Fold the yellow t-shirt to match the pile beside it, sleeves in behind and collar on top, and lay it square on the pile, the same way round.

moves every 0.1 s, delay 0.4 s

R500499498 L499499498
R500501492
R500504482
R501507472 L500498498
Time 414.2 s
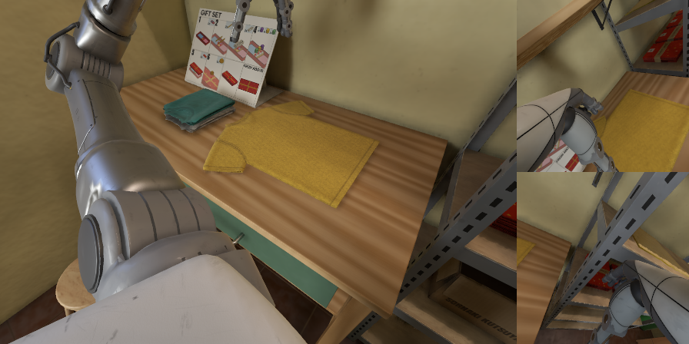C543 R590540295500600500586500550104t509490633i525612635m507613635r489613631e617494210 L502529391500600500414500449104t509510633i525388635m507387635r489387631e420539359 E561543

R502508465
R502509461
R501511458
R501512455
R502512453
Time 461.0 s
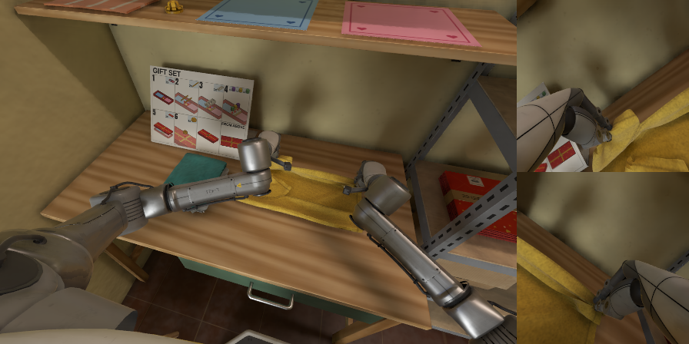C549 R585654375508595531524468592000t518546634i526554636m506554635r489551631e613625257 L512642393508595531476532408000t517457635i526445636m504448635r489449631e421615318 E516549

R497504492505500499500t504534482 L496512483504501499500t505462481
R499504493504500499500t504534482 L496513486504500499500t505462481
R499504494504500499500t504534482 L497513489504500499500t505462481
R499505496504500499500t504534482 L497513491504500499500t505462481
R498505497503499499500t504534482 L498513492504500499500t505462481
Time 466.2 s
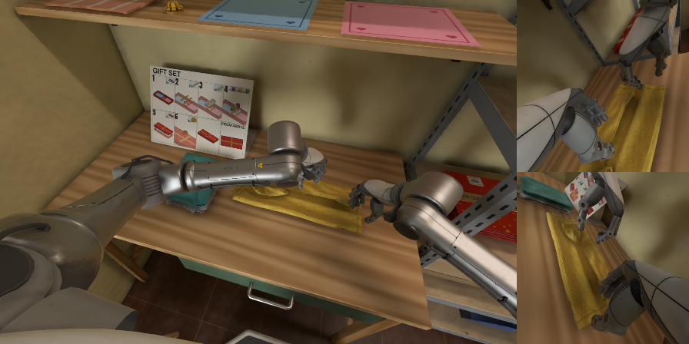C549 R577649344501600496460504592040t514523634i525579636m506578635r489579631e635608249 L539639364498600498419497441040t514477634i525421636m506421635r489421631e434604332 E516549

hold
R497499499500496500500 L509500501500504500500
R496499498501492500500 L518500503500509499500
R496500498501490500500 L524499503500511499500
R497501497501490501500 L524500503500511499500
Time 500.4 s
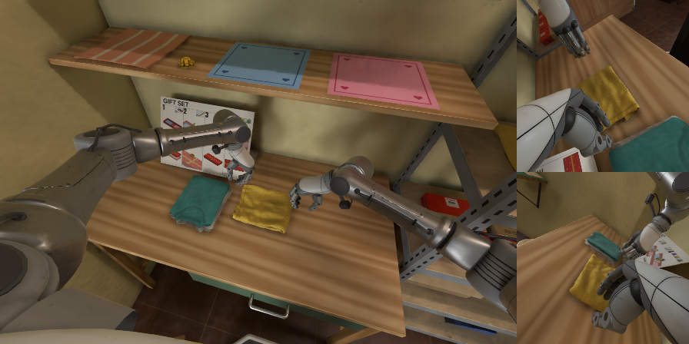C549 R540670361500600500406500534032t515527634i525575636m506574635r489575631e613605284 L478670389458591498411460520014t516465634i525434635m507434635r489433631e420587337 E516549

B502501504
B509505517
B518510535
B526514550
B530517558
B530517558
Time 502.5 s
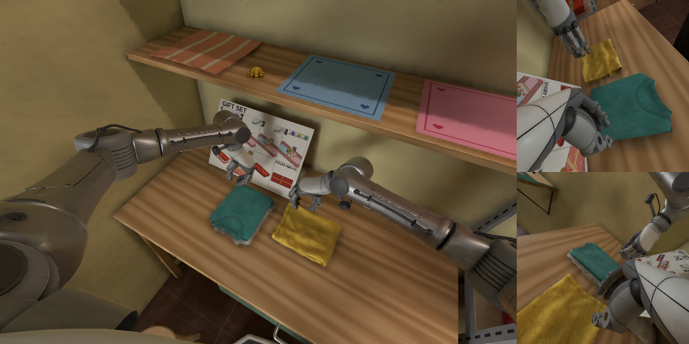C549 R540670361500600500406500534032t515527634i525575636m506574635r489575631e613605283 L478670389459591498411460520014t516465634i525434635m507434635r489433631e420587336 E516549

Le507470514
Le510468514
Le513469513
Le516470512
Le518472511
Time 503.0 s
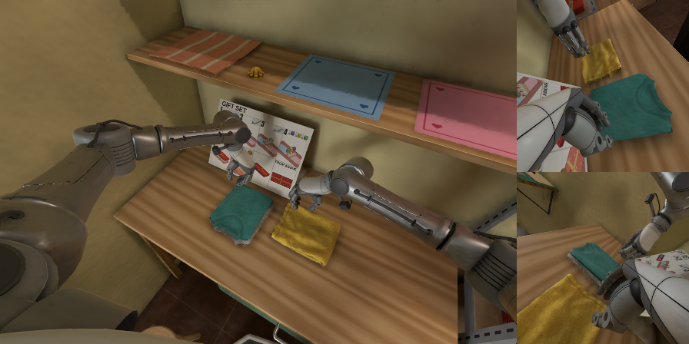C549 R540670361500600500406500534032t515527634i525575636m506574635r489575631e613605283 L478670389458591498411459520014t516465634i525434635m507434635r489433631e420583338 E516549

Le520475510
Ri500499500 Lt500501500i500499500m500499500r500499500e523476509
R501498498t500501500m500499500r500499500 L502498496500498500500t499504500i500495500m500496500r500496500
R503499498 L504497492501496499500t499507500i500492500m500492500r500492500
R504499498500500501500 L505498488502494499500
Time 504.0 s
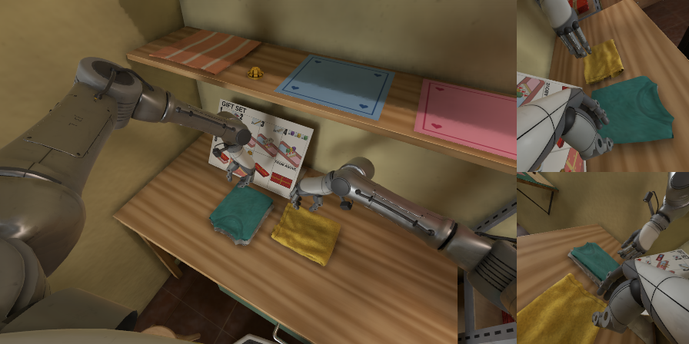C549 R540670361500600500406500534030t515528634i525574636m506574635r489575631e613605283 L479670387459591498410460515027t515471634i525428635m507427635r489427631e428557347 E516549

R507500497 L510498484504490499500
R507499497500500501500 L510498483504489498500
R507499498501500501500 L510499482503489498500
R507500498501500502500 L511500482503489498500
R508500497 L512500481504488498500
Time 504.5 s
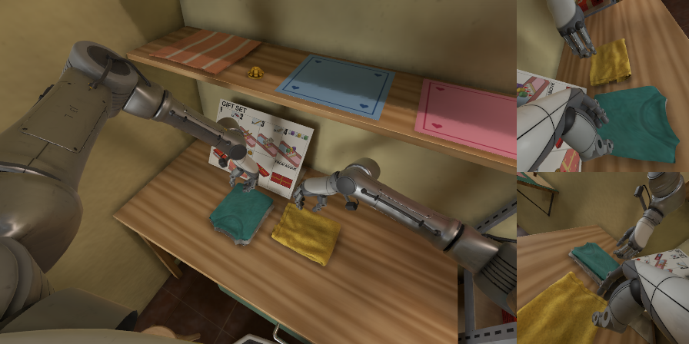C549 R543670361498600500406498534030t515528634i525574636m506573635r489575631e615605282 L483669380461592496408461498030t515472634i525426635m507426635r489426631e428551348 E516549

R508500497 L513499481504487498500
R508500498500500501500 L513500481504487498500
R508501498 L514500482504487498500
R509501497500500502500 L515500482505487498500
R509500497 L516500481505487498500
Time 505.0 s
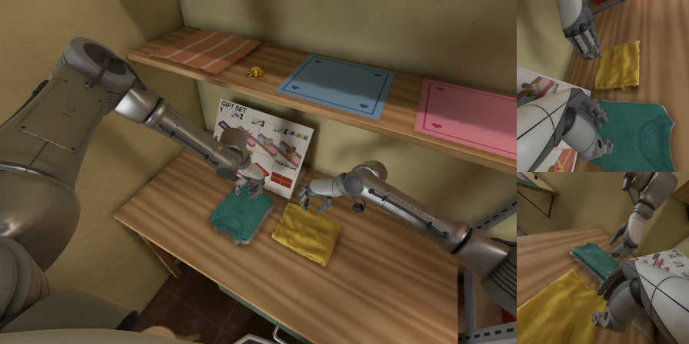C549 R547670360496600500406496533030t515528634i525574636m506573635r489575631e617605280 L489669372464593495410464477030t515472634i525426635m507426635r489426631e425551347 E516549

R509500497500500502500 L516500481505487498500
R509501497 L516500481505487498500e505522497
R509502497500500501500 L517501481505486498500e509520498
R508502497500500501500 L517501481505486498500e512521498
R509502497500500502500 L518501481505486498500e513524497
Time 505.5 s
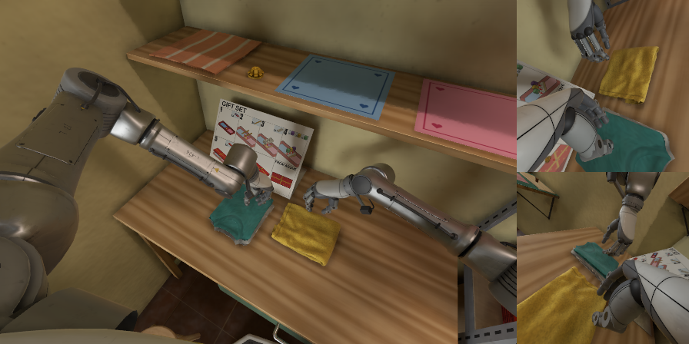C549 R552671359493600500406494533030t515528634i525574636m506573635r489575631e620605278 L497669363468595494417469453030t515472634i525426635m507426635r489426631e420563344 E516549

R509502497 L518501481505486498500e515524497
R509502498500500501500 L519500482505486498500
R508502497500500501500 L518501482505486499500
R509503497500500502500 L518502482505485499500
R509504497 L519502482505485498500
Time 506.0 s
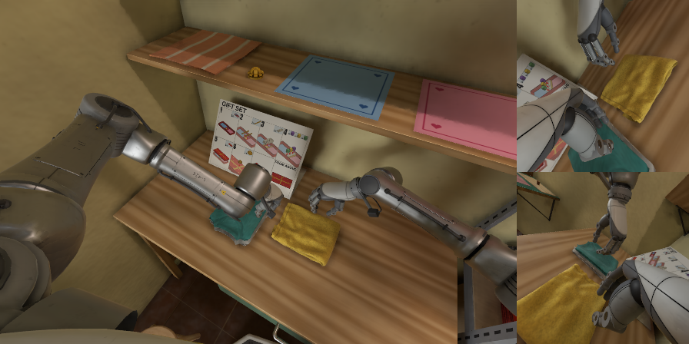C549 R556673359491600500406491533030t515528634i525574636m506573635r489575631e621605276 L506670354472596495431477432030t515472634i525426635m507426635r489426631e423574343 E516549

R508504497500500501500 L519502482505486498500
R507503497500500501500 L519502483505486499500e529520494
R507503497500500502500 L519503483505486499500e530520492
R507504497 L519503484505486499500e530521490
R507505497500500501500 L519503484505486498500e532517491
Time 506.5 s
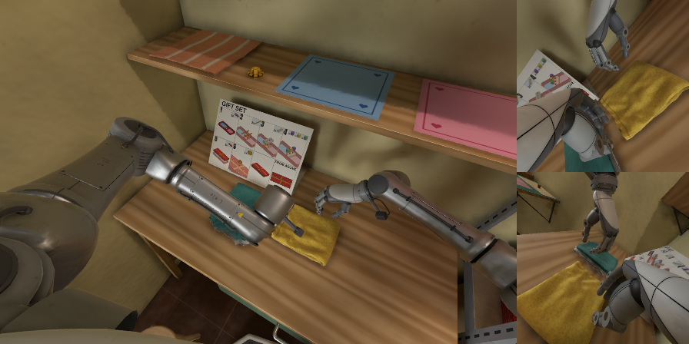C549 R561675358488599500406489533030t515528634i525574636m506573635r489575631e623605274 L517671346477597496451485414030t515472634i525426635m507426635r489426631e433587341 E516549

R507504497501500501500 L519503484505486498500e533514491
R506504497500500502500 L519503486505486499500e532515489
R506505497 L519504486505487499500e530517485
R505506497500500501500 L519505486505487498500e529517484
R504505498 L518505487505487498500
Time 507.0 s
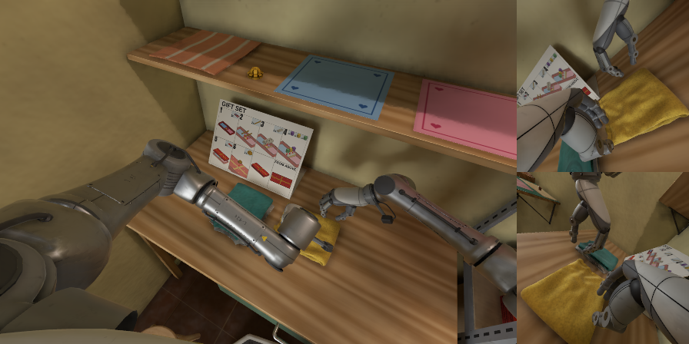C549 R565677357485599500407486533030t515528634i525574636m506573635r489575631e623606272 L527673338480598499475494403030t515472634i525426635m507426635r489426631e448597337 E516549

R504505497500500501500 L517505487504487499500
R504504498500500501500 L517505488504488499500
R504505498500500501500 L517506489504488498500
R503505498500500501500 L516506491505488498500
R503505498500500501500 L515507492505489499500
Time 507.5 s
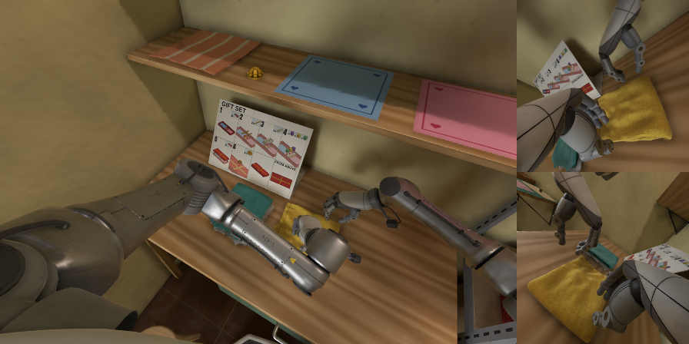C549 R568680356483599500407484533030t515528634i525574636m506573635r489575631e623607271 L537675332483598503500503400030t515472634i525426635m507426635r489426631e463606330 E516549

R503505497500500501500 L515507492504489499500
R503505497 L515508493504490498500
R502505498500500501500 L514508494504490498500e524501485
R501505498 L512508496504490498500e524497488
R501504498500500501500 L511508498503491499500e523496489
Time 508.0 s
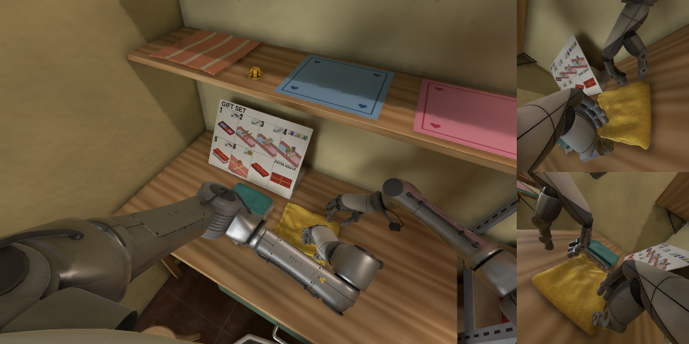C549 R570683356481598500408482533030t515528634i525574636m506573635r489575631e622609270 L547679327483598506522510403030t515472634i525426635m507426635r489426631e476614319 E516549

R501504498 L510509498503492499500e520497488
R501503498 L509509499503492498500
R500503498501500501500 L507508500502493498500
R500503499 L506508501502493499500
R500502499 L503506501502495499500
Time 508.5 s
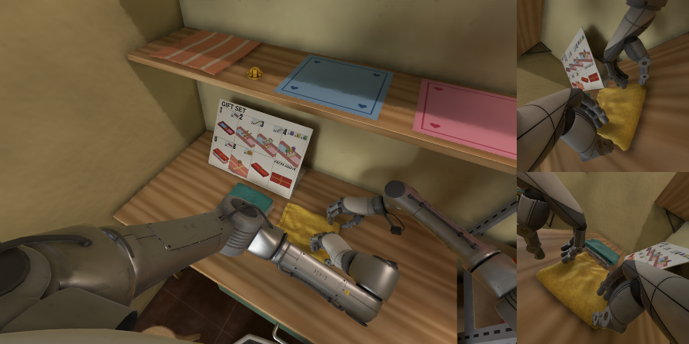C549 R572687355479598500408480533030t515528634i525574636m506573635r489575631e621610270 L554684325484598509539515409030t515472634i525426635m507426635r489426631e488615311 E516549

L501502501
hold
hold
hold
hold
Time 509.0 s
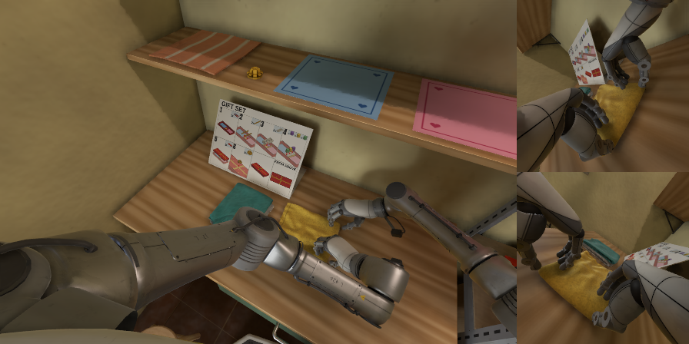C549 R572689355477597501408478533030t515528634i525574636m506573635r489575631e620611270 L558688326484598511551518416030t515472634i525426635m507426635r489426631e496615304 E516549

hold
R498499500 L498499500
R497499500 L497499500
hold
hold
L499499499
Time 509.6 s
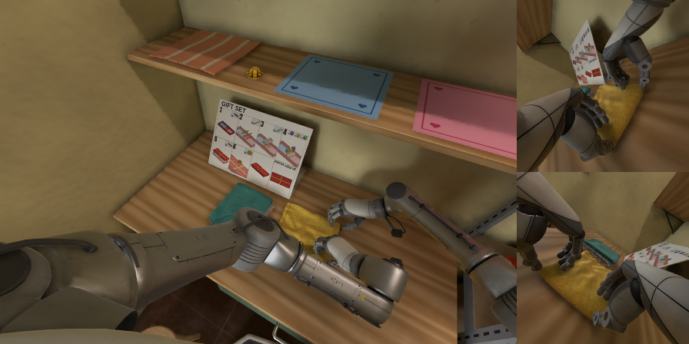C549 R573689355477597501408478533030t515528634i525574636m506573635r489575631e620611270 L558688326485598512551518416030t515472634i525426635m507426635r489426631e496615304 E516549

hold
R499500499 L499501499
R499502499 L498503499
R499504499 L498504499
R499505499 L499505500
R499506499 L499505500
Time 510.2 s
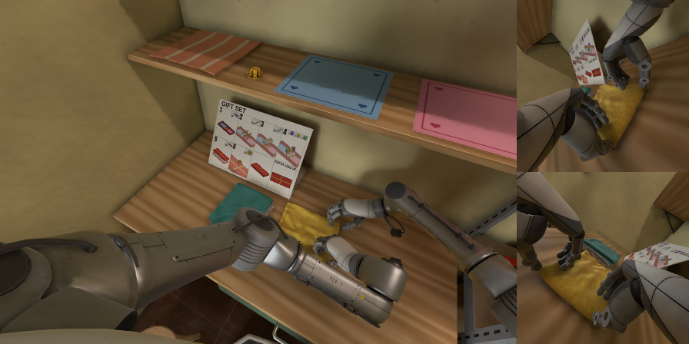C549 R572689355477597501408478533030t515528634i525574636m506573635r489575631e620611270 L558688326485598512551518416030t515472634i525426635m507426635r489426631e495615305 E516549

R499506499 L498506500
R499506499 L498506499
R499505499 L498506499
R499505499 L498506499
R499505499 L498506500
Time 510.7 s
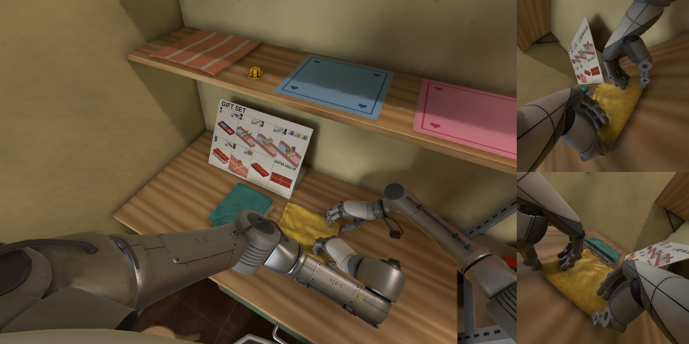C549 R572691355477597501408478533030t515528634i525574636m506573635r489575631e618612270 L558691327485598512551518416030t515472634i525426635m507426635r489426631e496616303 E516549

R499504499 L498504500
R499503499 L499503499
hold
hold
R499500499
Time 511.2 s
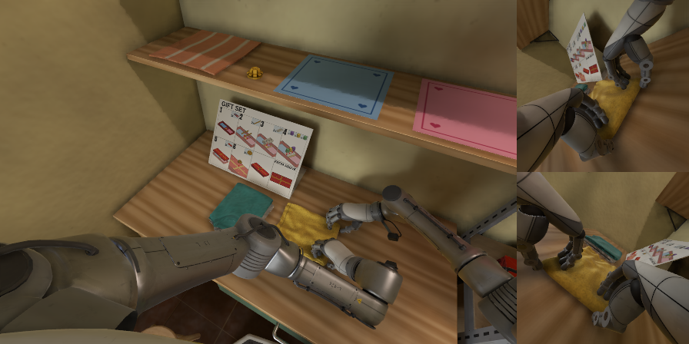C549 R573695355477597501408478533030t515528634i525574636m506574635r489575631e616614271 L558695327484598512551518416030t515472634i525426635m507426635r489426631e497617301 E516549

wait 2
Ri500499500 L498500500t500499500r500501500
R497500500t500503500i500496500m500496500r500496500 L498500501t501496500i500503500m500504500r500504500
R496501500t501504500i500494500m500495500r500495500 L497500502t501495500i500504500m500505500r500505500
R496501500i500494500m500495500r500495500 L497500503i500504500r500505500
R496500500t501504500i500494500m500495500r500495500 L497500503t501496500i500504500m500505500r500505500
R496499501i500494500m500495500r500495500 L497499502t501496500i500504500m500505500r500505500
